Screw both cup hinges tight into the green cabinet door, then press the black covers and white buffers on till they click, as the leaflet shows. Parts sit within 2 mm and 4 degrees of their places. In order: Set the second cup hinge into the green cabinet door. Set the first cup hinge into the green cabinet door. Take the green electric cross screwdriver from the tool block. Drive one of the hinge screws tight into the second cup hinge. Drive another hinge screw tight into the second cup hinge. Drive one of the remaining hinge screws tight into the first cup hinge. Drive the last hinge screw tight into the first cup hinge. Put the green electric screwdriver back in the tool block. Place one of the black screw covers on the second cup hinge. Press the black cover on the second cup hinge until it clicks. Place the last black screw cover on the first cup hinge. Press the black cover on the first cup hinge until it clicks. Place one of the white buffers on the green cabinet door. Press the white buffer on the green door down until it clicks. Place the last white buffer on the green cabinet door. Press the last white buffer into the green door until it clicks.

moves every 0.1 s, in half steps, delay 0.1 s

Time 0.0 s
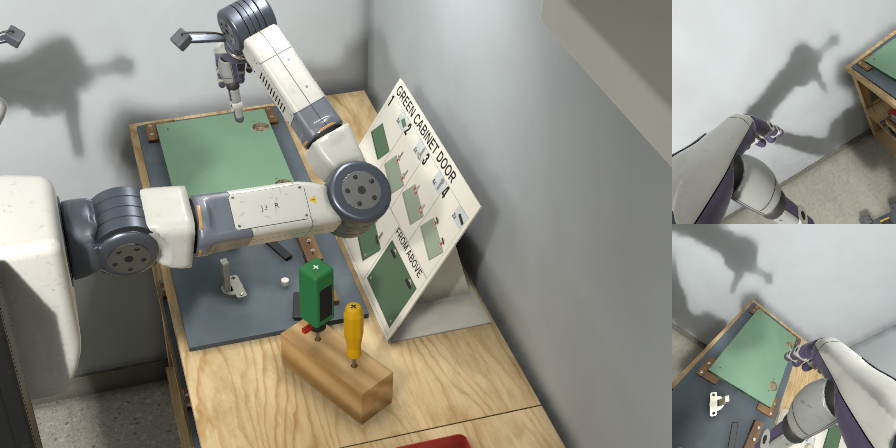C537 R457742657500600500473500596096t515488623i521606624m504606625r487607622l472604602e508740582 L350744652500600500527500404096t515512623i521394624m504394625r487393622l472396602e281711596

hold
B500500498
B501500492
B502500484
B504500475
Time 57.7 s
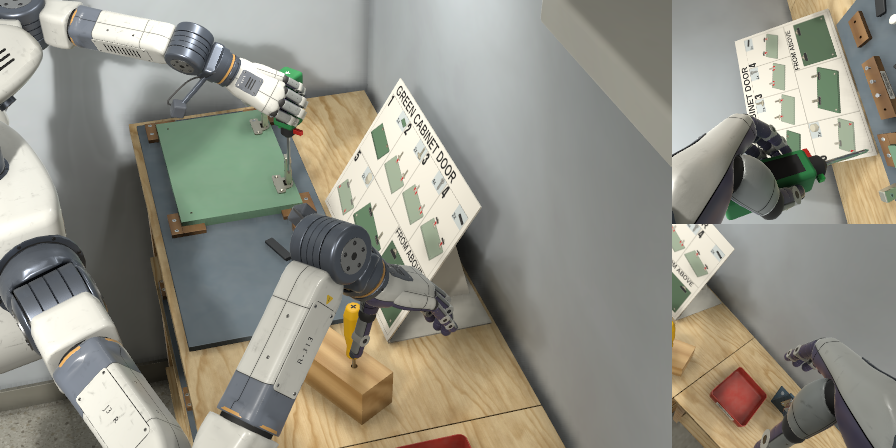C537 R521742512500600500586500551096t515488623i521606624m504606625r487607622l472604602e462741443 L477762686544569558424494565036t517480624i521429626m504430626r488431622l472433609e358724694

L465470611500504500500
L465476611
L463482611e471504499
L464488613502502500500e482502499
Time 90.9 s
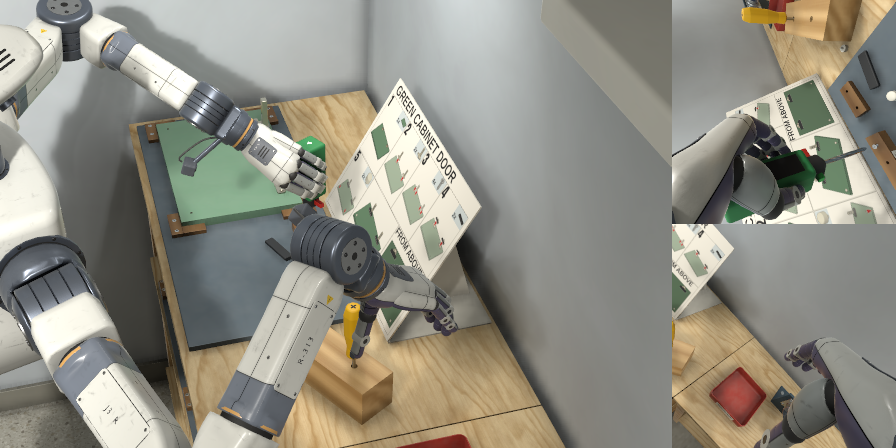C537 R521742512500600500586500551096t515488623i521606624m504606625r487607622l472604602e462741443 L488778646558568545444493582036t517480624i520429625m504430625r488432622l472434609e382725690

L494502503497500496500
L489506508495500493500
L484508511492500489500
L484508511492500487500
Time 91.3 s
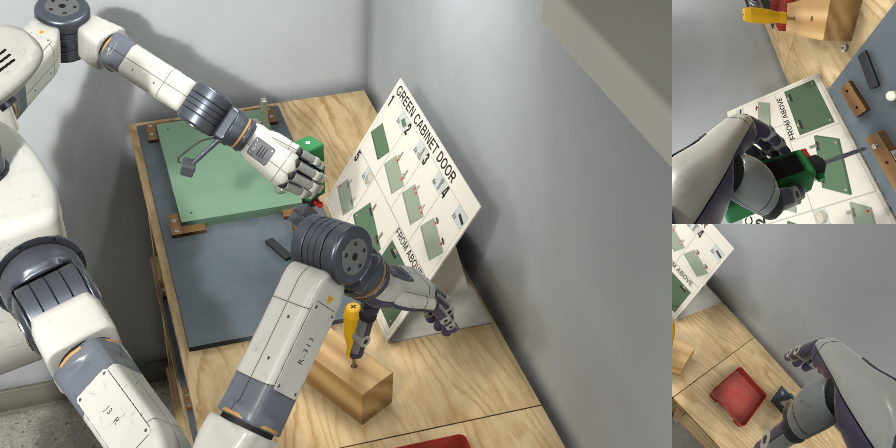C537 R521742512500600500586500551096t515488623i521606624m504606625r487607622l472604602e462741443 L487778646559568544444496582036t518480624i520429625m504430625r488432622l472434609e380726691

L484508511492500487500
L484508511492500489500
L484508511492502489500
L485508510492500489500
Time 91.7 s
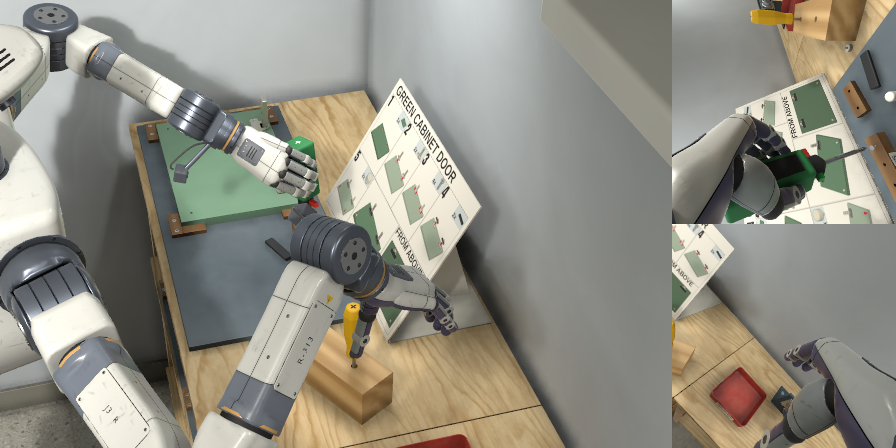C537 R521742512500600500586500551096t515488623i521606624m504606625r487607622l472604602e463741443 L485780648564565540444505582036t518480624i520429625m504430625r488432622l472434609e373732693

L485508510492500489500
L484508511492500489500
L485508510494500489500
L485508510494500489500
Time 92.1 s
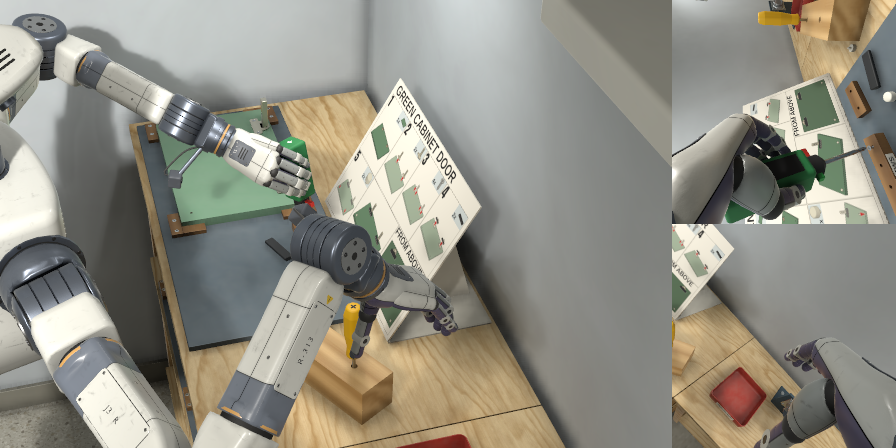C537 R521742512500600500586500551096t515488623i521606624m504606625r487607622l472604602e463741443 L482782651569563537444513582036t518480624i520429625m504431625r488432622l472434609e367738694

hold
hold
hold
hold
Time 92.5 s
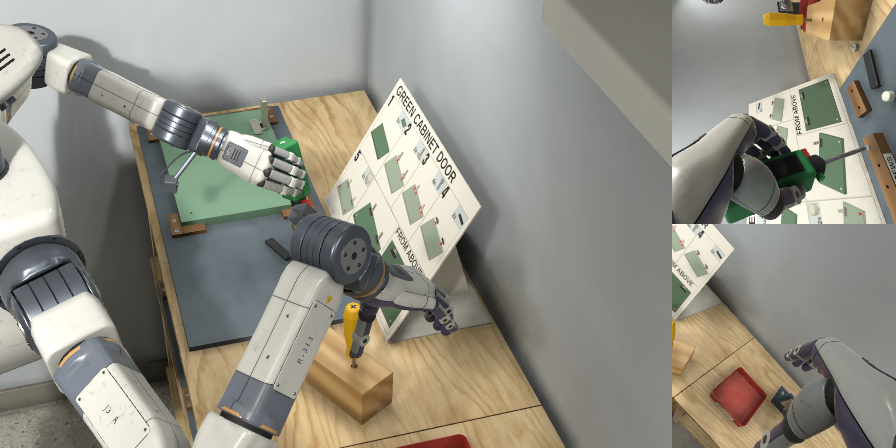C537 R521742512500600500586500551096t515488623i521606624m504606625r487607622l472604602e462741443 L480783652572560535445518582036t518480624i520429625m504431625r488433622l472434609e362742694

L500500500
L498502500
L498504498
L500504498
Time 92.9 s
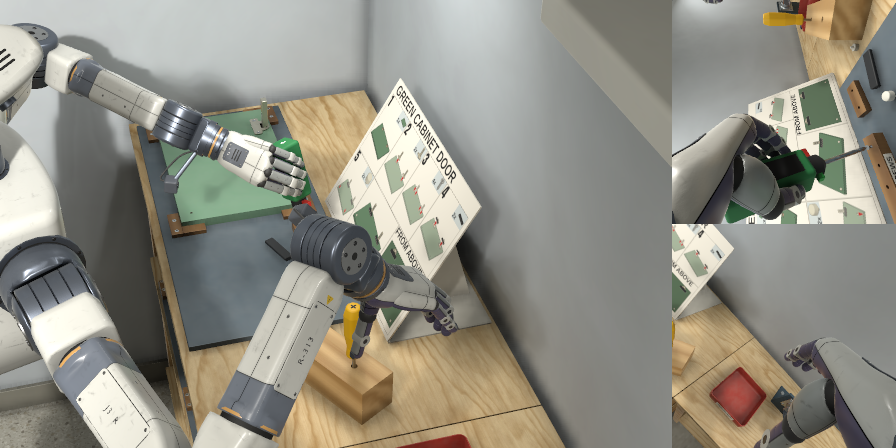C537 R521742512500600500586500551096t515488623i521606624m504606625r487607622l472604602e462741443 L480783652572560535445518582036t518480624i520429625m504431625r488433622l472434609e362742694

hold
L502502500
L500502498
L500504498
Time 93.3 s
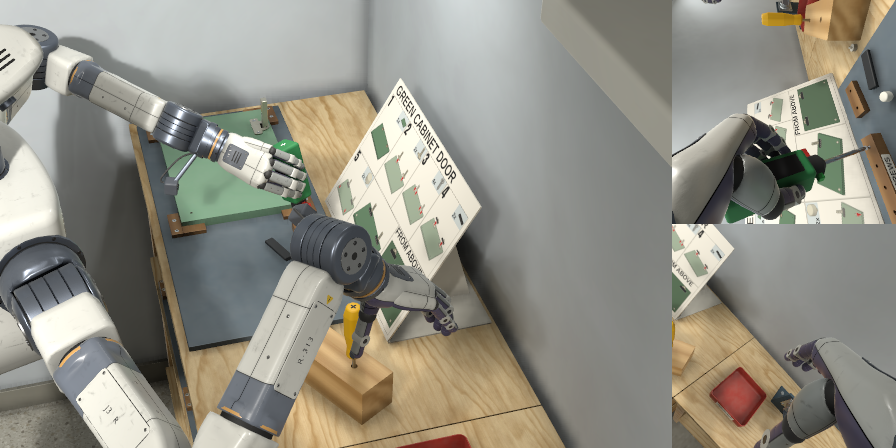C537 R521742512500600500586500551096t515488623i521606624m504606625r487607622l472604602e462741443 L480784652572560535445518582036t518480624i520429625m504431625r488433622l472434609e363742694

hold
hold
hold
hold
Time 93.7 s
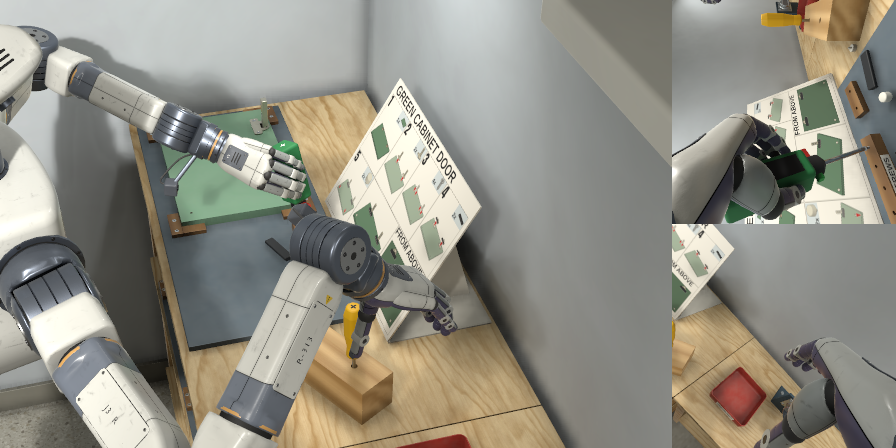C537 R521742512500600500586500551096t515488623i521606624m504606625r487607622l472604602e463741443 L480784652572560535445518582036t517480624i520429625m504431625r488433622l472434609e363743694

hold
L502500502
hold
L502496502
L500492500
L498486500
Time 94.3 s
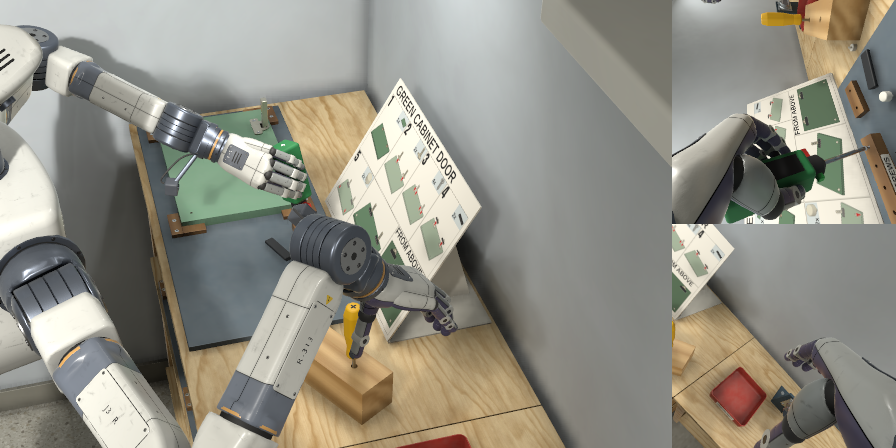C537 R521742512500600500586500551096t515488623i521606624m504606625r487607622l472604602e462741443 L480784652572560535445518582036t518480624i520429625m504431625r488433622l472434609e363742694

L496482501
L494478503
L492476503
L494482503i501518495m501508497
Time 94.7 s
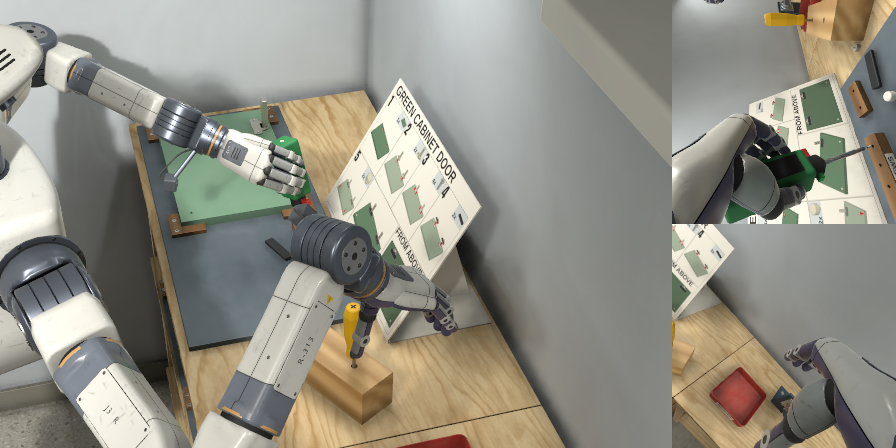C537 R521742512500600500586500551096t515488623i521606624m504606625r487607622l472604602e462741443 L480782652572560535445518582036t518480624i520429625m504431625r488433622l472434609e362741694

hold
hold
hold
L499480508500498502500e498474502
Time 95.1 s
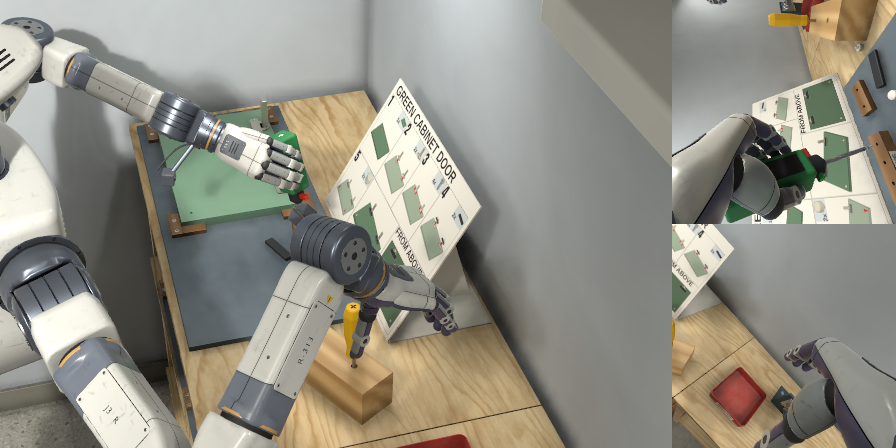C537 R521742512500600500586500551096t515488623i521606624m504606625r487607622l472604602e462741443 L479780653572560535445518582036t518480624i521429625m505430625r488432622l473434609e361739694

L497464521503496506500e498454502
Re500498500 L492456550508492509500e488434502
L486468577510490513500
L484478600510486515500
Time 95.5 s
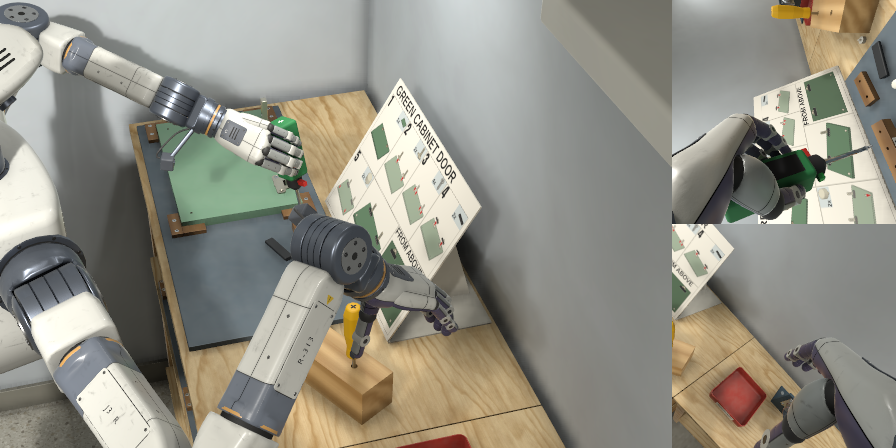C537 R521742512500600500586500551096t515488623i521606624m504606625r487607622l472604602e462741443 L479774659568562539442513580036t518480624i521429626m505430625r488432622l473434609e360732695

L485486608509486517500
L485498606509486517500
L486504604511486516500
L485516592508488515500
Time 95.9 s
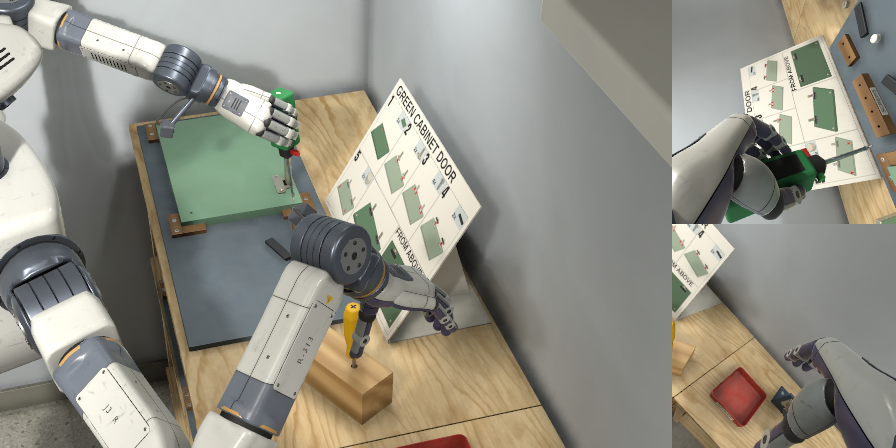C537 R521742512500600500586500551096t515488623i521606624m504606625r487607622l472604602e462741443 L475773679558566549434502575036t518480624i521429626m505430625r488432622l473434609e356721694

L488520577508490513500e504488497
L491526554506492511500e506496499
L497524531503494508500e512500500
L498516512503496504500e508504501
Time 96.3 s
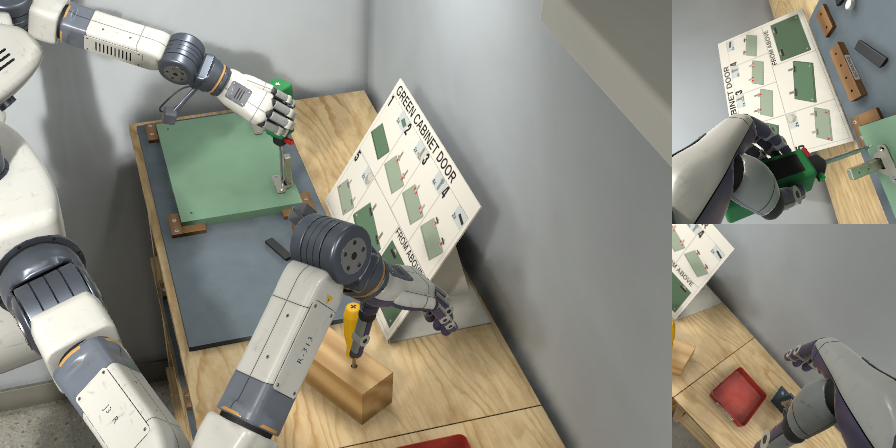C537 R521742512500600500586500551096t515488623i521606624m504606625r487607622l472604602e462740443 L473777693549568555430493571036t518480624i521429626m505430625r488432622l473434609e356719693

Le504500499
hold
L500498498500500500500
hold
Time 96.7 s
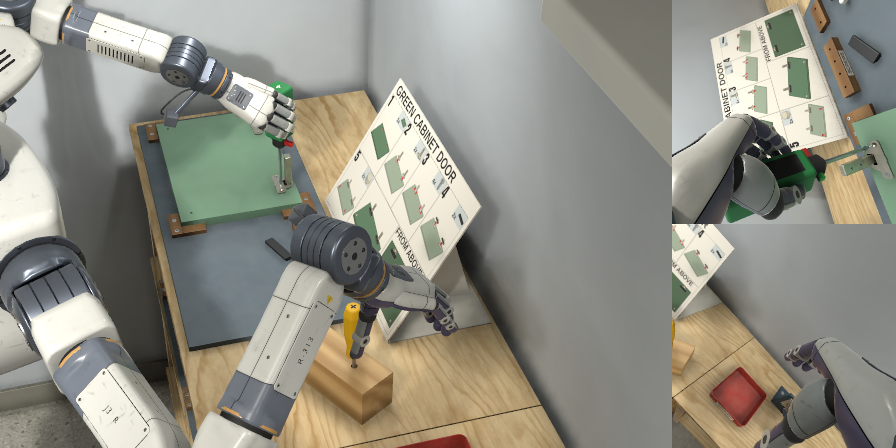C537 R521742512500600500586500551096t515488623i521606624m504606625r487607622l472604602e462740443 L473779694547568556429492570036t518480624i521429626m505430625r488432622l473434609e356719693

hold
L498504498
L496508499500500498500
L496512499
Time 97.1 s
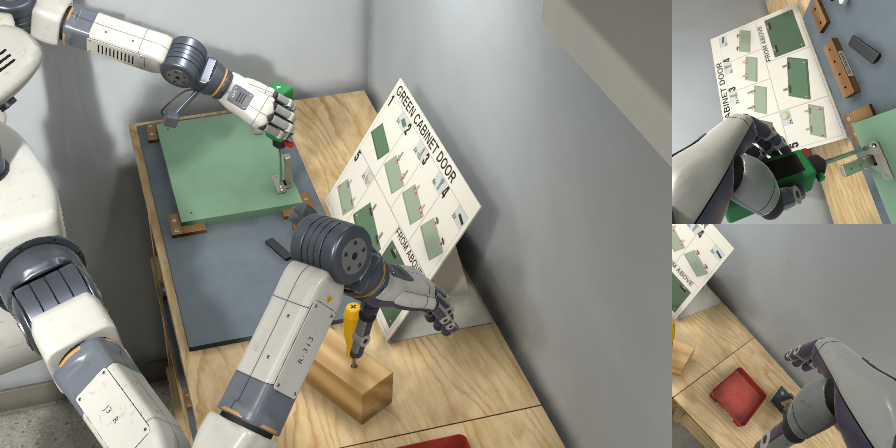C537 R521742512500600500586500551096t515488623i521606624m504606625r487607622l472604602e462740443 L473780694547568556429492570036t518480624i521429626m505430625r488432622l473434609e357719693

L498512500
L500514498
L500512498
L500512498
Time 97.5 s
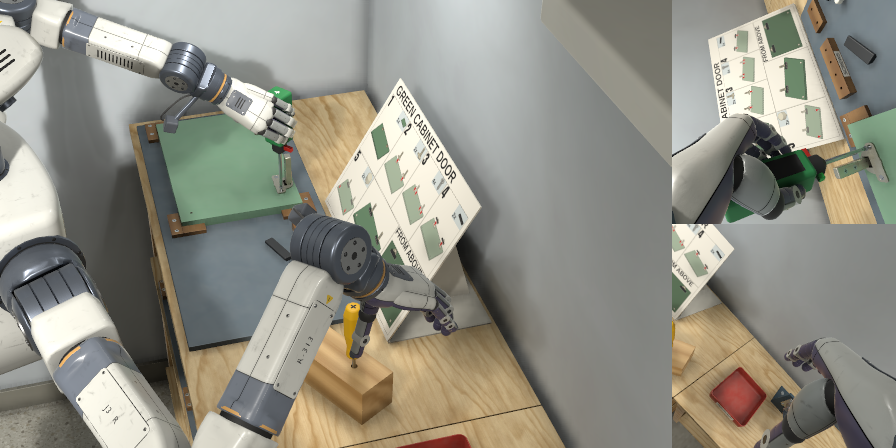C537 R521742512500600500586500551096t515488623i521606624m504606625r487607622l472604602e462740443 L473782694548568556429493570036t518480624i521429626m505430625r488432622l473434609e356721694

L500514500
L498516500
L498518500t501466489i499519495m500508498l502501500
L498520502
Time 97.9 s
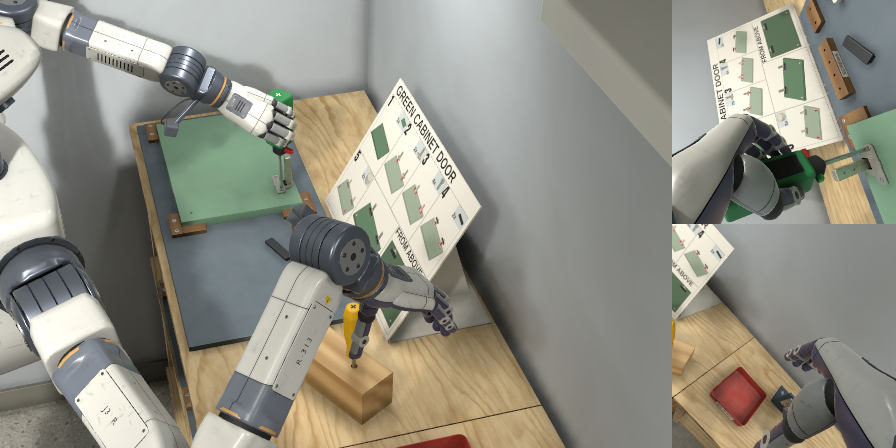C537 R521741511500600500586500551096t515488623i521606624m504606625r487607622l472604602e462740443 L473783694549567556429493570036t517481624i520429625m504430625r488432622l472434610e357722694

L499522504t502465488m500509498l502502499
L499526504
L499530504
L499534504i501518495l501501500
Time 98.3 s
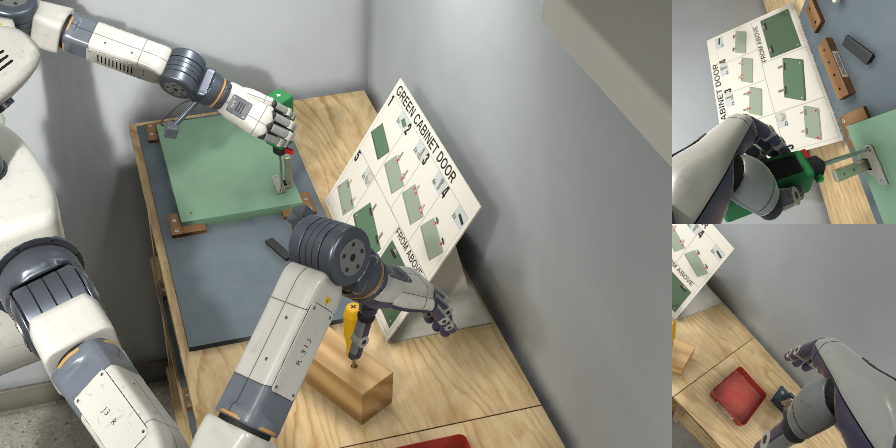C537 R521741511500600500586500551096t515488623i521606624m504606625r487607622l472604602e462740443 L473784694549567556429493570036t516480624i519429625m504430626r488432622l473433609e357722694

L499538504t502467490i501519495m501509497l500501500
L497540507
L495542507
L495542509
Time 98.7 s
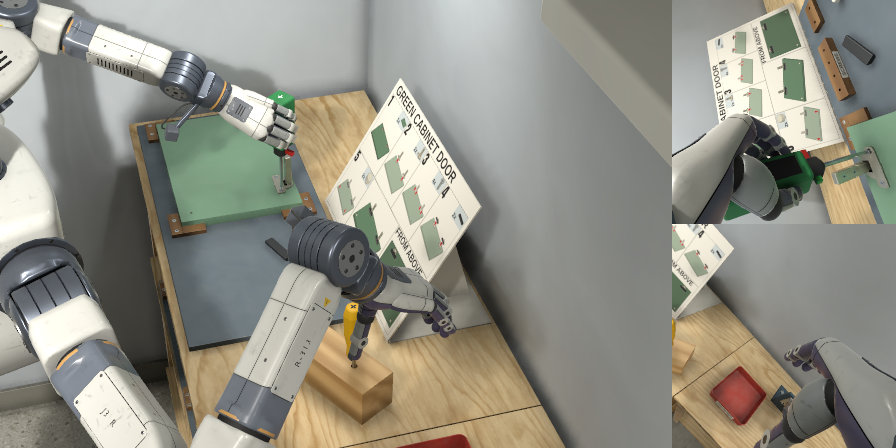C537 R521741511500600500586500551096t515488623i521606624m504606625r487607622l472604602e462740443 L473784693550566557429493570036t514481624i520429625m504430625r487431622l472432609e357723694

hold
L496542511
Lt504465489i500520495m500510497
L495542509
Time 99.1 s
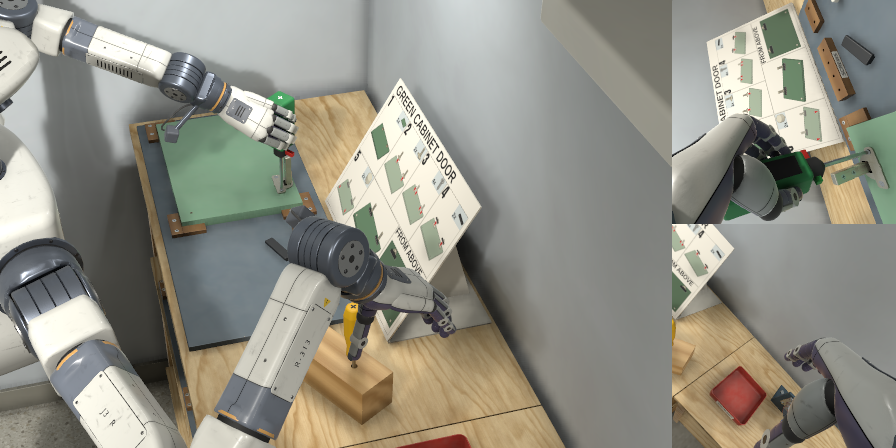C537 R520742511500600500586500551096t515488623i521606624m504606625r487607622l472604602e462741443 L473785693550566557429494570036t514481624i520429625m504430625r487431622l471432609e357724694

Lt505464488i501520494
hold
Lt505465489
hold
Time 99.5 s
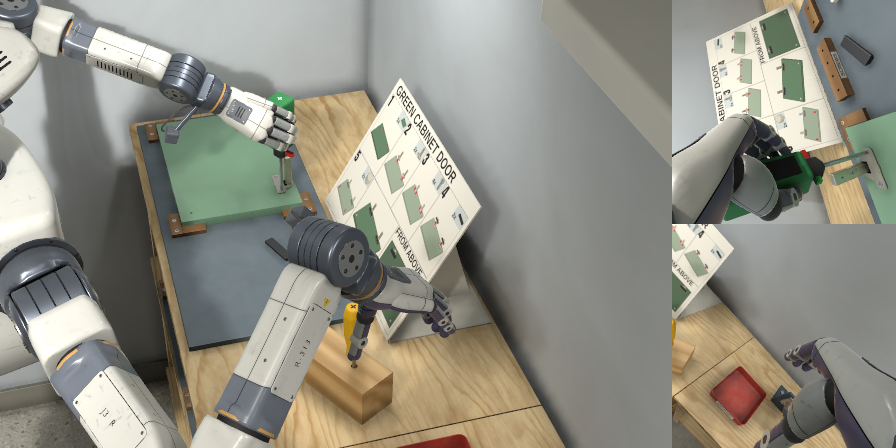C537 R520741511500600500586500551096t515488623i521606624m504606625r487607622l472604602e462740443 L473785693550566557429494570036t515480624i520428625m503430625r487432622l471433609e357724694

hold
Lt503462487i500523493m502511496r501506498l501502500
Lt503461486i500524493m502512496
Li501525493l501502500
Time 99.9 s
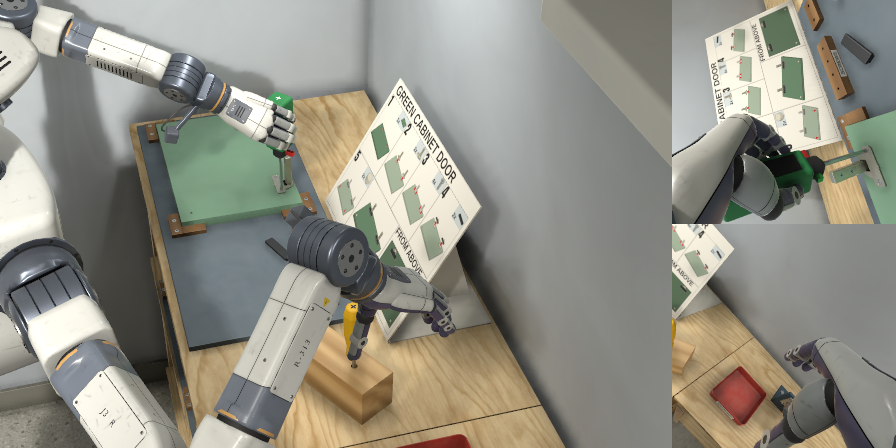C537 R520741511500600500586500551096t515488623i521606624m504606625r487607622l472604602e462740443 L473785693549566557428493569036t516479624i519428626m503430626r487432622l471433609e357725694

Ll502503499
hold
hold
hold
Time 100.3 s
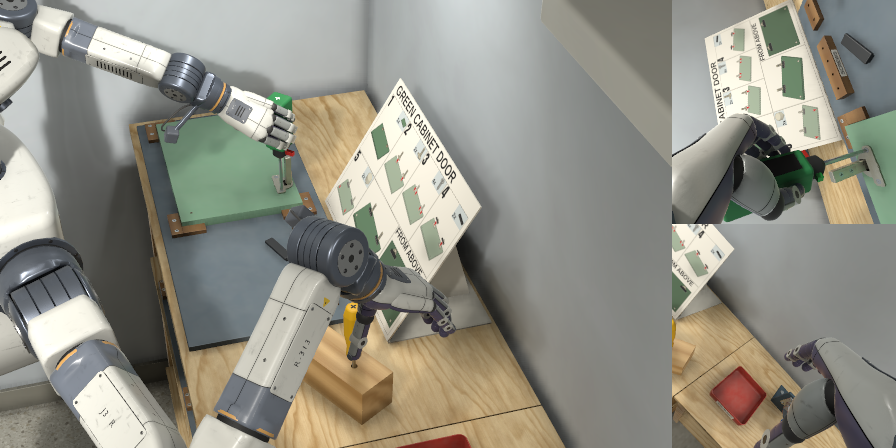C537 R520741511500600500586500551096t515488623i521606624m504606625r487607622l472604602e462740443 L473785693548566558427493568035t518479623i520427626m503430626r488432622l472434609e357725694

hold
L499528506
L499516506
L499504506
L500492502t501463487i500524493r500505499l500501500
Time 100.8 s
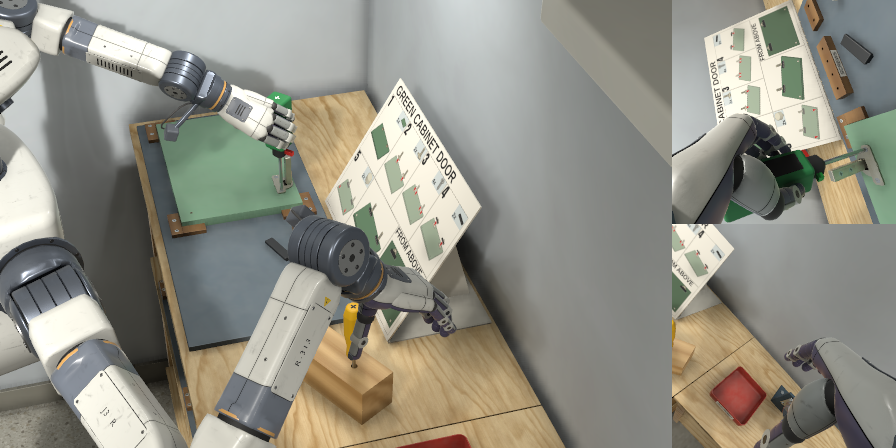C537 R521742511500600500586500551096t515488623i521606624m504606625r487607622l472604602e462740443 L473785694548567557428493569035t518479624i520428626m504430626r488432621l472434609e357724694

L501478494500508500500
L503464479500514500500t500465488i500522493m500510496r500504499
L506456450500526498500t499467489i500520494l500501500e500486498
L509460421500538500500t499469491i500519495m500509497
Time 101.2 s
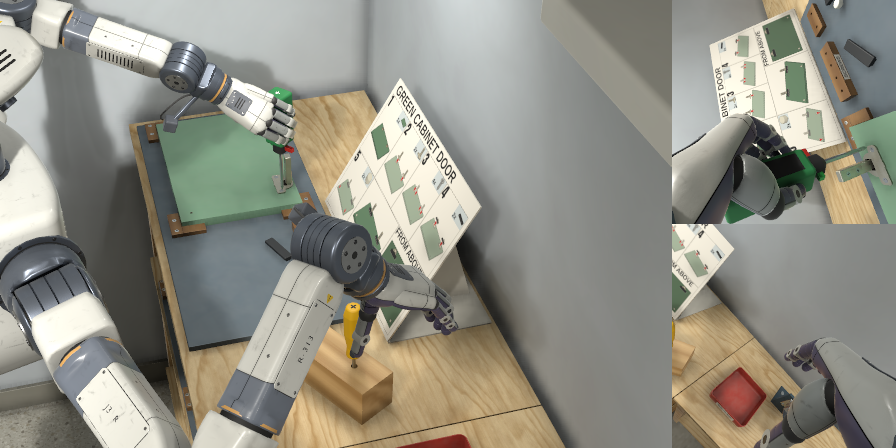C537 R521741512500600500586500551096t515488623i521606624m504606625r487607622l472604602e462740443 L473780692550568554432492573036t519480624i521428626m504431626r488433622l472434609e356721694

L513468395500550500500m500508497
L519472381500556500500
L520476371500560500500i499518495
L521478369500560500500
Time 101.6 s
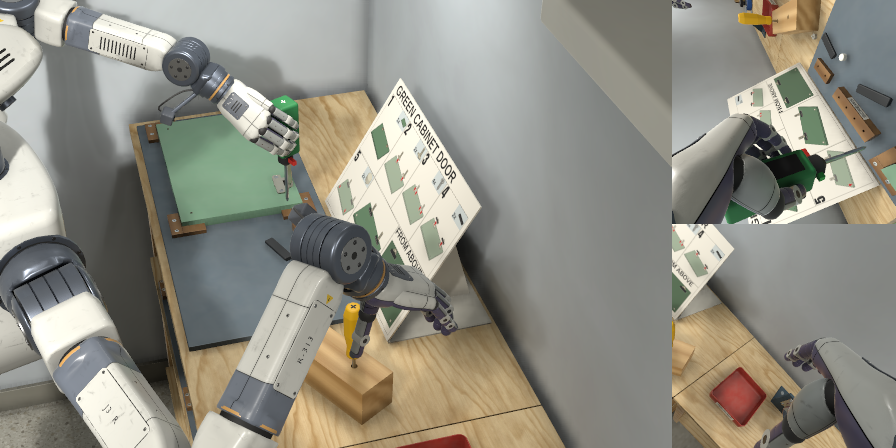C537 R521741512500600500586500551096t515488623i521606624m504606625r487607622l472604602e462740443 L476774671565568535459493591036t519480624i521428626m504431625r488433622l473435609e358720694

L520480371500560500500t499470491r500503499e562518496
L522482371500560500500e572514492
L522484373500560498500e577520489
L524486373500560500500t499468490e587524484
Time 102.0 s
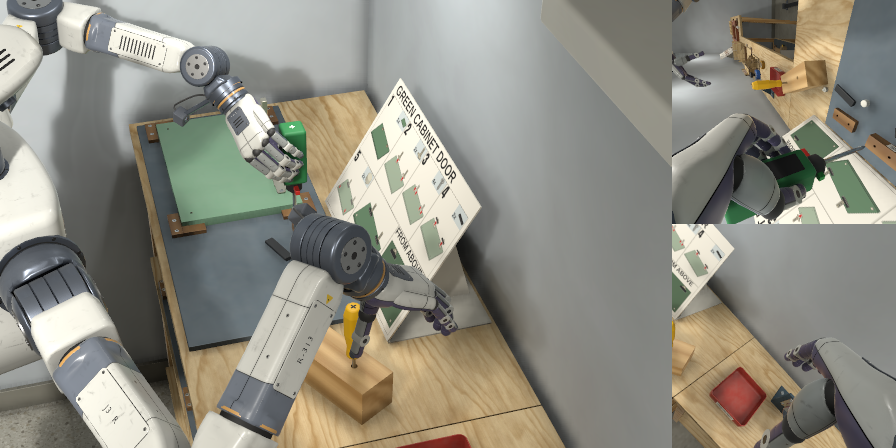C537 R521742512500600500586500551096t515488623i521606624m504606625r487607622l472604602e462740443 L481771645573568507497492600036t519480624i520428626m504431625r488433621l472435609e369724693

L524488374500558500500e597518474
L525490370500560500500e606516465
L525492370500558500500e608520456
L525492370498558500500e611518446
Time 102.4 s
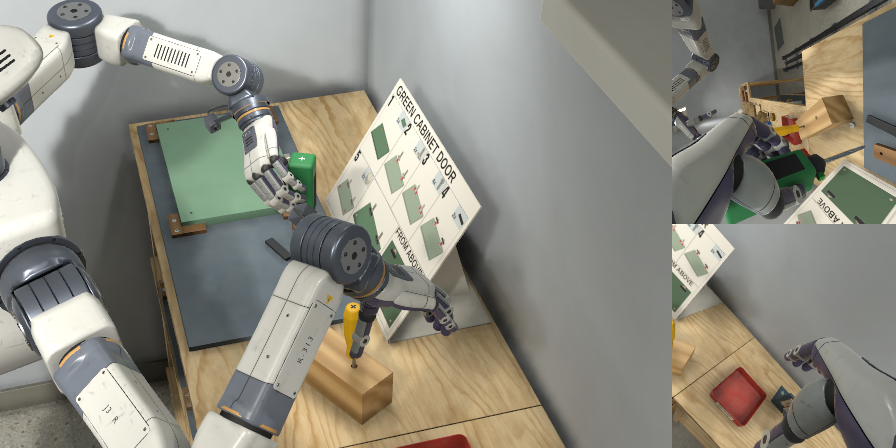C537 R521742512500600500586500551096t515488623i521606624m504606625r487607622l472604602e462740443 L485769620570568479536492593036t519480624i520428626m504431625r488433621l472435609e388728688

L524496373498558500500e615516433
L525500380500554498500e607516426
L521504393500548498500e597516423
L518508410500540500500e578514429
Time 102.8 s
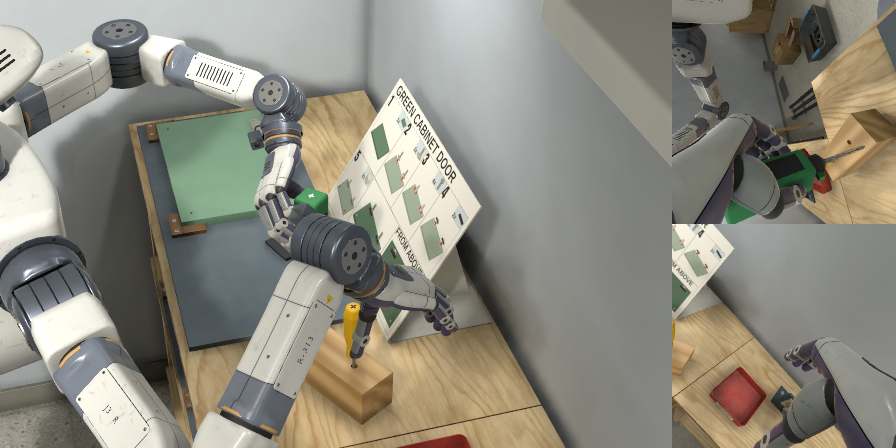C537 R521742512500600500586500551096t515488623i521606624m504606625r487607622l472604602e462740443 L490768595558567454568493573036t519480624i520428626m504431625r488433621l472435609e409731676

L512514435500530500500t498468490e557514442
L508514460500520500500e538512459
L503510483500510498500
L501504496
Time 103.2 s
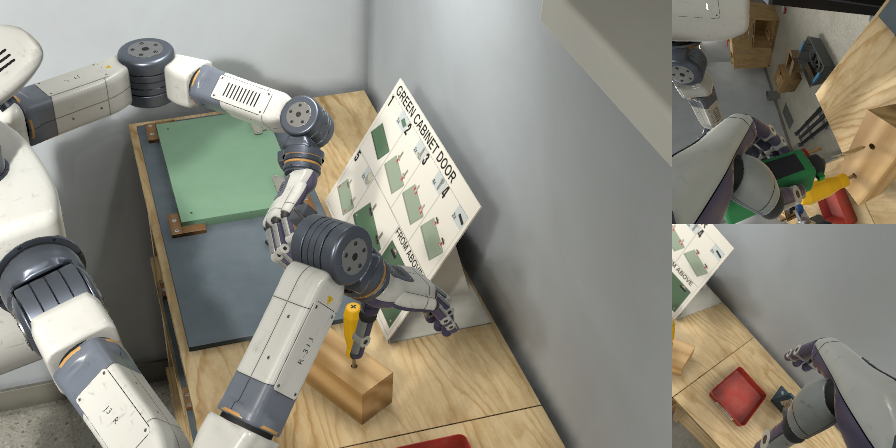C537 R521742512500600500586500551096t515488623i521606624m504606625r487607622l472604602e462740443 L492771582547568443581493559036t518480624i520428626m504431625r488433621l472435609e422734664

hold
hold
hold
L500512500502504500500
L500526500504508497500
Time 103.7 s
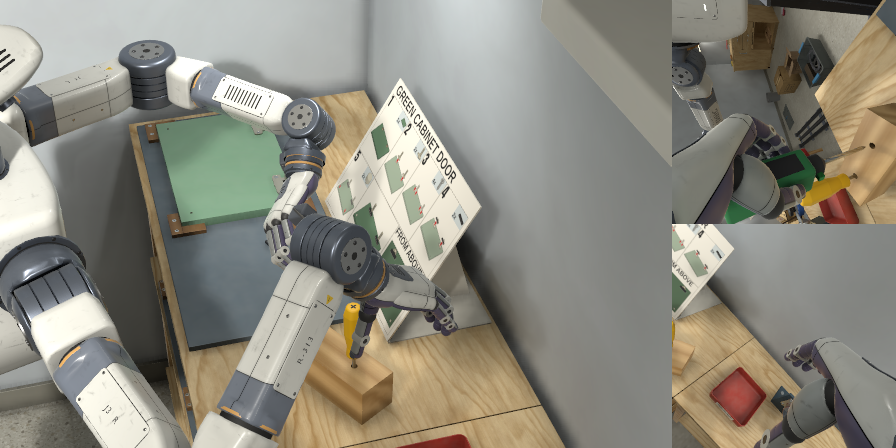C537 R521742512500600500586500551096t515488623i521606624m504606625r487607622l472604602e462740443 L492771582548567443581492559036t518480624i520428626m504431625r488433621l472435609e422734664

L500538500
L500540500
L498542500e498518500
L498542500e502516498
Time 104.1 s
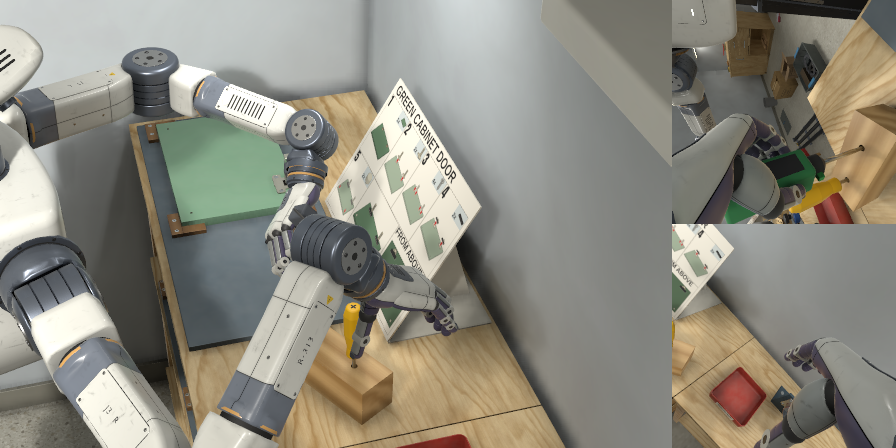C537 R521742512500600500586500551096t515488623i521606624m504606625r487607622l472604602e462740443 L492778582546568443583491556036t518480624i520428626m504431625r488433621l472435609e423738663

L498542500
L500542500
L500538500
L500530500
